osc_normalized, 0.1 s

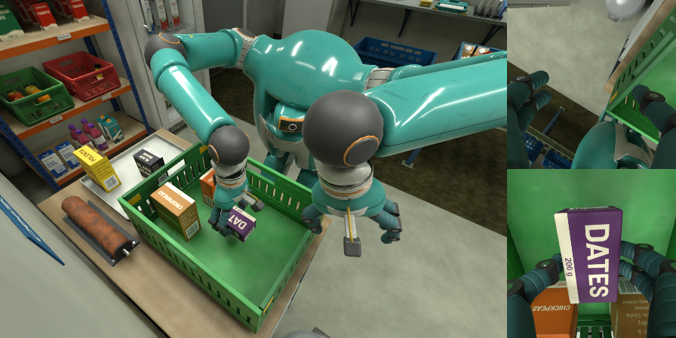R 484 64 99, -1 0 -100, 100 0 -1, 50, tips 0 -34 145, 12 33 147, -12 33 147. L 462 300 261, -28 24 -93, 35 -87 -33, 90, tips 0 54 146, 12 -53 147, -12 -53 147. Base. Camera 732 281 619, -58 -38 -72, -58 81 3

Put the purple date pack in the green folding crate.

[0.001, 0.000, -0.095, 0.000, 0.000, 0.000, 0.44, 0.000, 0.000, 0.000, 0.000, 0.000, 0.000, 0.000, 0.000, 0.000, 0.000, 0.000, 0.000, 0.000, 0.000, 0.000, -0.42, 0.000, 0.000, 0.000, 0.000, 0.000, 0.000, 0.000, 0.000, 0.000, 0.000, 0.000, 0.000]
